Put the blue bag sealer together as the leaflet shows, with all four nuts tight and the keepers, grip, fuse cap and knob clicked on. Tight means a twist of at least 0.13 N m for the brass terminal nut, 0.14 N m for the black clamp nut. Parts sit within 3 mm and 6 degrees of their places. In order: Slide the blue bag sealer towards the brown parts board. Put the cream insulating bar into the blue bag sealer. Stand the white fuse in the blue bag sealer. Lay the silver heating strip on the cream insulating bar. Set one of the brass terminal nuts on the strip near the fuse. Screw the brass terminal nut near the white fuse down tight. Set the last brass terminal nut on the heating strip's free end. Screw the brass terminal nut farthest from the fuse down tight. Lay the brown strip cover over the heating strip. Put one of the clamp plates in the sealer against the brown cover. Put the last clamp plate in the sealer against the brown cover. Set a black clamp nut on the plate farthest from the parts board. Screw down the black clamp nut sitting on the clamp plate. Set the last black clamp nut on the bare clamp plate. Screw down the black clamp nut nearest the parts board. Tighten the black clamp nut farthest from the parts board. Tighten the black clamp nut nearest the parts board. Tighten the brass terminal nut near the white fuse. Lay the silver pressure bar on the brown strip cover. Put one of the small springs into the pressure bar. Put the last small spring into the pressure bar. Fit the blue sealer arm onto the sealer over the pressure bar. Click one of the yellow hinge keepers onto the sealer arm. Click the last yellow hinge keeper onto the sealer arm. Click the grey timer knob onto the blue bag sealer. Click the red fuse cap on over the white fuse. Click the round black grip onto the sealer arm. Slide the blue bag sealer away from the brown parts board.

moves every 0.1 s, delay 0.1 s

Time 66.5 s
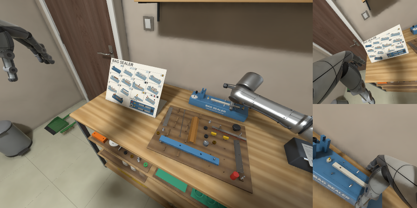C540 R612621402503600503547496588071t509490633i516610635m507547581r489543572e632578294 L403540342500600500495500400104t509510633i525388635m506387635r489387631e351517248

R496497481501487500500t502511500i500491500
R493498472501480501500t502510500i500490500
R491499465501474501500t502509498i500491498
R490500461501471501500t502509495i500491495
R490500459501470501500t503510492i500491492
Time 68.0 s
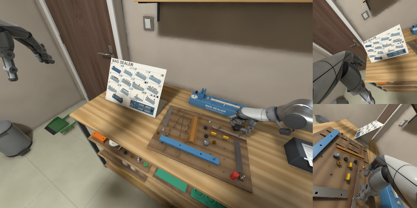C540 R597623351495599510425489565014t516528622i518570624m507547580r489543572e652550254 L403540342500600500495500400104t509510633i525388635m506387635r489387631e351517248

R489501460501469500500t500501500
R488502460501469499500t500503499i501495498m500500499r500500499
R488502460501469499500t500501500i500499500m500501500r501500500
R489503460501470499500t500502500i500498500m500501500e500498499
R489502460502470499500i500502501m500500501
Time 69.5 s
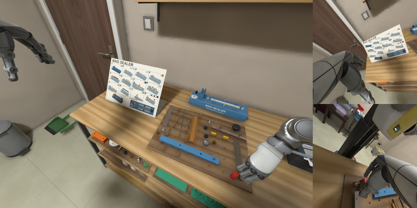C540 R583628301488599510420496440008t517533622i518568624m507547581r489543571e653547248 L403540342500600500495500400104t509510633i525388635m506387635r489387631e351517249

hold
R498503500
R497507501
R498511501
R499512500
R500511499
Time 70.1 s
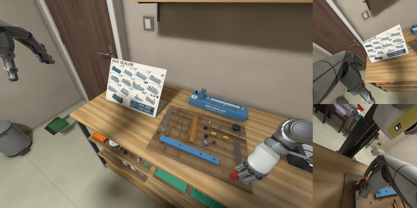C540 R582632301488599510420496440008t517533622i518568624m507547581r489543571e653551249 L403540342500600500495500400104t509510633i525388635m506387635r489387631e351517249

R500509498
R500505499
hold
hold
hold
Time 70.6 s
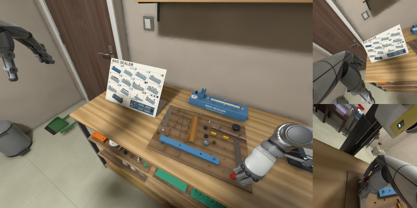C540 R582635301488599510420496440008t517533622i518568624m507547581r489543571e653553250 L403540342500600500495500400104t509510633i525388635m506387635r489387631e351517248

Rt500503500i500496500
Rt500504500i500495500
Rt501504500i501495500
Rt501504500i501495500
Rt501504500i501495500
Rt501504501i500495500
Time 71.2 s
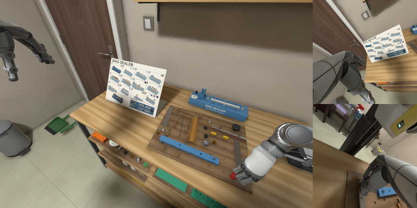C540 R582635301488599510420496440000t518539622i519561624m507547580r489543571e653553250 L403540342500600500495500400104t509510633i525388635m506387635r489387631e351517249

Rt500499500i500495499
Rt500502499i500498498m500500499r500500499
Rm500500497r500500497
Rt500505499i500498499m500500496
R500497499r500500497
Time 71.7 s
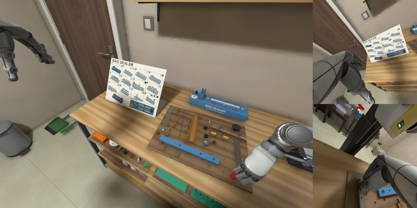C540 R582635301488599510420496440000t518540622i519558623m507547578r489543569e653553250 L403540342500600500495500400104t509510633i525388635m506387635r489387631e351517249

R500493499m500500497r500501497
R499488499t500503499m500500497
R500484499
R500484499
R500487499
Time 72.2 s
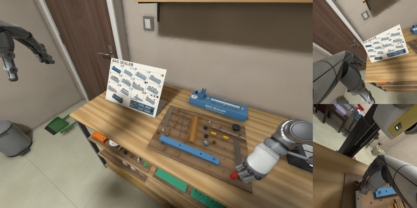C540 R582629301488599510420496440000t518541622i519558624m507547574r489544566e653549249 L403540342500600500495500400104t509510633i525388635m506387635r489387631e351517249

R500492499
R500496499
hold
hold
R500491502500501500500
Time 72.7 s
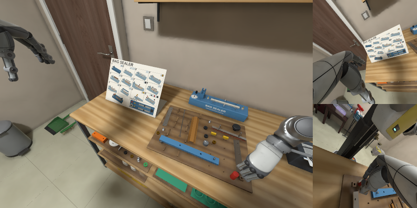C540 R582627301488599510420496440000t518541622i519558624m507547574r489544566e653547248 L403540342500600500495500400104t509510633i525388635m506387635r489387631e351517249

R500482507500504500500
R498474518500509500500
R496470530500515500500
R495470544500522500500e499499511
R495473553501526500500t500503499i501497499r500500499e498503517
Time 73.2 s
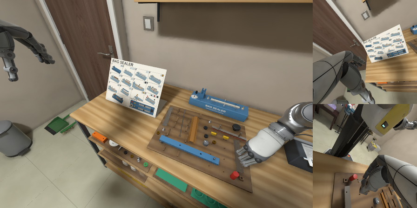C540 R581616311490599511411496454000t518541622i519558624m507547574r489544566e653544250 L403540342500600500495500400104t509510633i525388635m506387635r489387631e351517249

R494477557501528501500t500504499i501496499m500501499
R494479559502530501500t500504498i501496498m500501498r500501498
R494483560502531501500t500504499
R494485560502530500500t500504499
R493487561503530500500
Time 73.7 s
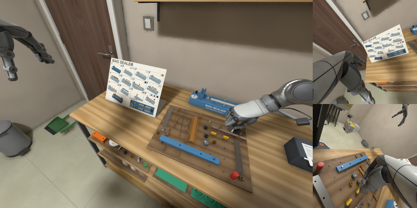C540 R578605342497599515400496505000t518541622i520558624m507548572r489545564e651549261 L403539342500600500495500400104t509510633i525388635m506387635r489387631e351517249

R493489562503531500500
R493491562503531501500
R493493563503531501500
R493495563503531500500
R493496563503532500500
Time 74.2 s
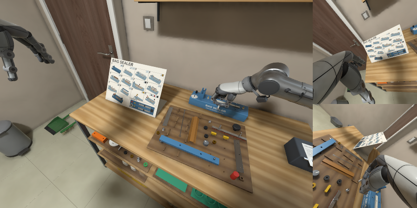C540 R575600374504599516417495556000t518541622i520558624m507548572r489545564e644557279 L403539342500600500495500400104t509510633i525388635m506387635r489387631e351517248

R493498563503532500500
R494500563503531500500e465517546
R494503563503531500500
R494506563503531500500
R493512562503531500500
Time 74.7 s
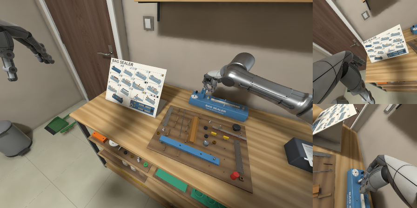C540 R572601408511599512460493591000t518541622i520558624m507548572r489545564e627566303 L403540342500600500495500400104t509510633i525388635m506387635r489387631e351517248

R494517559503530499500
R495524550503526499500
R496528539503520499500
R498527523502512499500
R500521510502506499500
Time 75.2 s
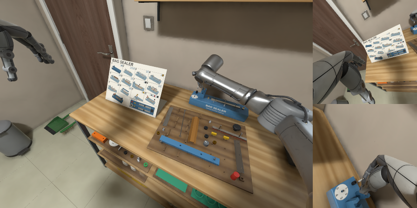C541 R569612433514599508504492600000t518541622i520558624m507548572r489545564e600573322 L404540341500600500495500400104t509510633i525388635m506387635r489387631e351516247

R502512502
R502505499
R501501498501500499500t500503499i500498500r500500501
Rt500503499m500499501
Rt500503499i500497499r500499501
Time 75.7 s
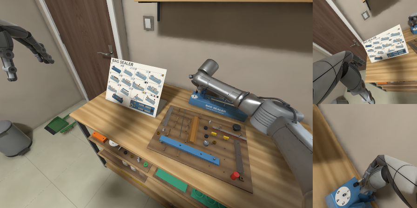C540 R569616435515598509507490599000t518541622i520558624m507548572r489545564e595576324 L403540341500600500495500400104t509510633i525388635m506387635r489387631e351516247

R501499499t500503499
hold
R502499499499500502500
R504499498498500506500e501495501
R506498498497500509500
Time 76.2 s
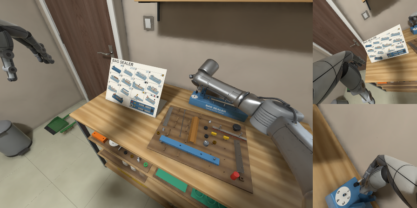C540 R569616435514599508507491599000t518541622i519558624m507547573r489544565e595576324 L404540341500600500495500400104t509510633i525388635m506387635r489387631e351516247

R506498498497500510500
R505498499498500508500
hold
hold
hold
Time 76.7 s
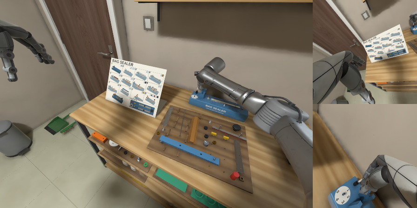C540 R570616435502600504508496600000t518541622i519558624m507547573r489544565e597574323 L403540341500600500495500400104t509510633i525388635m506387635r489387631e351516247

R500502498499501500500
R500506498t500503499i501496498m500500501
R500508499499500500500t499503499
R501508499t499503499
R501507498t499503499
R501506498
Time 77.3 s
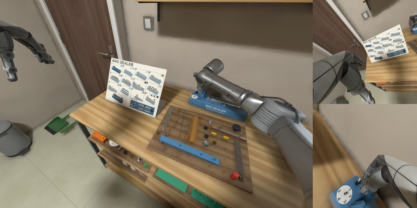C540 R570619435502600503508497600000t518542622i520556623m507547573r489544565e596575323 L403540341500600500495500400104t509510633i525388635m506387635r489387631e351516247

R500504498
Rt500502499
R501500499t500503499i500497499
Rt500503499m500501499
Rt500502500i500498499r500501499
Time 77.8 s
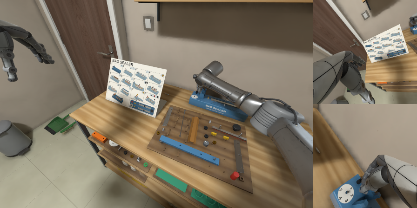C540 R570621435502600503508497600000t518543622i520556623m507547573r489544565e595576323 L403540341500600500495500400104t509510633i525388635m506387635r489387631e351516247

hold
Rr501500500
R501498499m500500501r500499501
R501491499t500500499i500500499m500500502r500499502
R501483498t499496500i499506500r500499504
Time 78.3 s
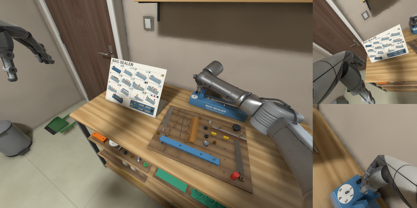C540 R570621435502600503508497600000t518543622i520556623m507548573r489544565e596576323 L403540341500600500495500400104t509510633i525388635m506387635r489387631e351516247

R501478498t499492500i499510500m499501504r500499506
R501479498i499509501
R500485499m500500502
Rm500500502
hold
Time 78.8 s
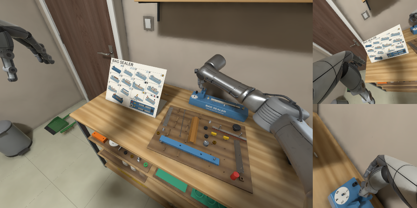C540 R570613435502600503508497600006t517535622i519566624m507548577r489543571e597572324 L403540341500600500495500400104t509510633i525388635m506387635r489387631e351516247

Rm500500502
R502499498m500499501
R506499496m500499501 B501501502
R513499493500501500500m500499501 B502503505
R521500490500502500500 B503505510
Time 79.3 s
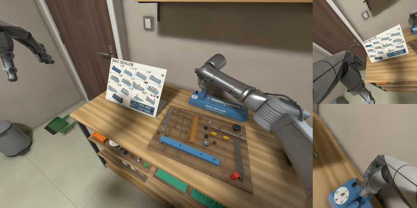C540 R571613434502600503508497600006t517535622i519567624m507547579r489543571e597572324 L403540341500600500495500400104t509510633i525388635m506387635r489387631e351516247

R528499487500503500500 B504507514
R533499484500504500500 B505509517
R538499481500504500500 B505511519
R541499478500504500500e530499480 B506512521
R542499477500504500500 B506512522
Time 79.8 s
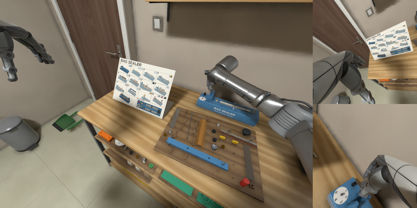C541 R588613427502600503514497599006t517535622i519567624m507547580r489543571e611574315 L403540341500600500495500400104t509510633i525388635m506387635r489387631e350516246

R541499477499504500500 B506511522
R538499478499504501500 B506511520
R534499480500504501500 B506510518
R529500482500503500500 B505509515
R522499486500502500500 B503506512
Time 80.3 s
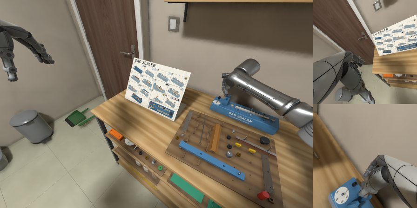C540 R607613416502600503521497598006t517535622i519567624m507547580r489543571e624574304 L403540342500600500495500400104t509510633i525388635m506387635r489387631e351516247

R515499490 B502504508
R508499495
hold
hold
hold
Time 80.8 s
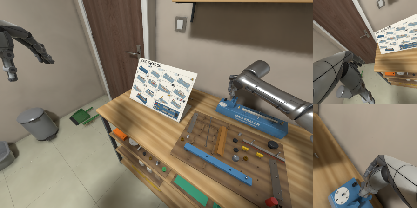C540 R613613413502600503523497597006t517535622i519567624m507547580r489543571e627573301 L403540342500600500495500400104t509510633i525388635m506387635r489387631e351516247

hold
R494500502501501502500
R486502505503503504500
R476507510505505507500
R468511514506507510500
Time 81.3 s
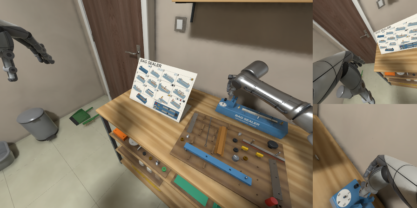C540 R610613415499600504525496597006t517535622i519567624m507547580r489543571e626575302 L403540342500600500495500400104t509510633i525388635m506387635r489387631e351516248

R461515517507508512500
R458517518508509513500
R458519518507509513500
R457519518507509514500
R458519518507508514500e470524511
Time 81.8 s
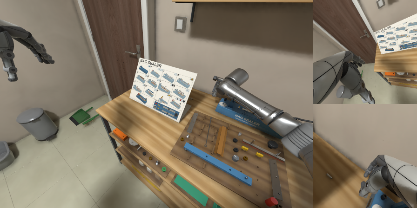C540 R589621424480597517539492592006t517535622i519567624m507547580r489543571e616586307 L403540342500600500495500400104t509510633i525388635m506387635r489387631e351516247

R459521517506508514500e469523510
R462521516505508513500e467522510
R466520515505507512500e468520508
R475516511504505509500
R485512506503503506500
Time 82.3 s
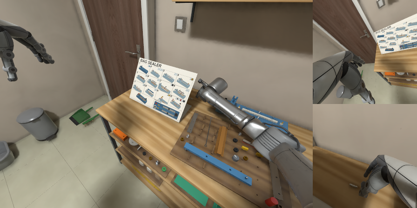C540 R568631434461587529553496584006t517535622i519567624m507547580r489543571e600598312 L403540342500600500495500400104t509510633i525388635m506387635r489387631e351516247

R494506501
hold
hold
hold
R501505500500496500500
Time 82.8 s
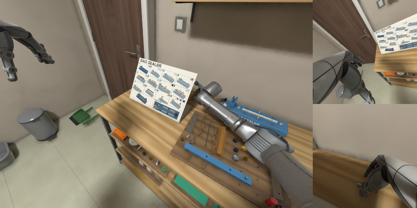C540 R564635436457584532556497583006t517535622i519567624m507547580r489543571e596601312 L403540342500600500495500400104t509510633i525388635m506387635r489387631e351516247

R502511501500493500500
R502513501
R502511500
R500510498
R501509498
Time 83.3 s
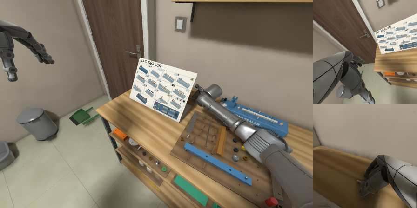C540 R564640436455584529550497586006t517535622i519567624m507547580r489543571e595601312 L403540342500600500495500400104t509510633i525388635m506387635r489387631e351516247

R501506499
hold
hold
hold
Rt500502501i500496500
Rt500504501i500495500
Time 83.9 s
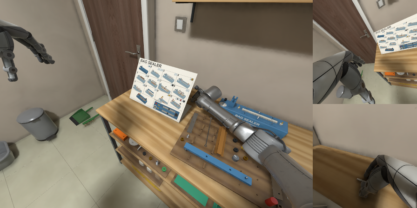C540 R564642436455584530551497586006t517535622i519567624m507547580r489543571e595602312 L403540342500600500495500400104t509510633i525388635m506387635r489387631e351516248

Ri501494500
Rt501505500i501494500
Rt501505500i501494500
Rt501505500i500495499
R500499499t501505500
